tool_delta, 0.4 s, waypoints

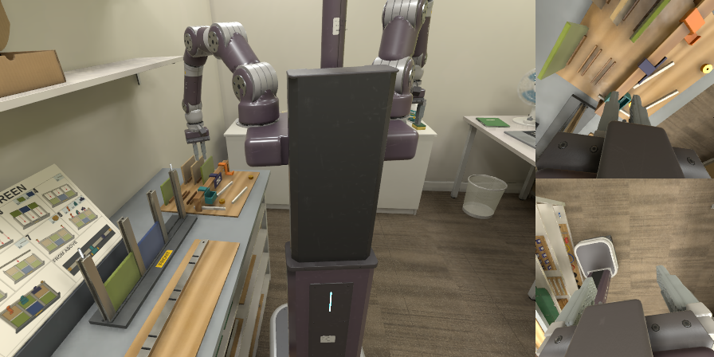R 502 350 1077, 0 100 0, 100 0 0, 94. L -317 488 1160, 0 100 -1, 94 0 34, 20. Base. Camera 683, -2 47 88, 100 5 0

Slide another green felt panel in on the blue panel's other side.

R500500500 L617522529500501559500 B500500500
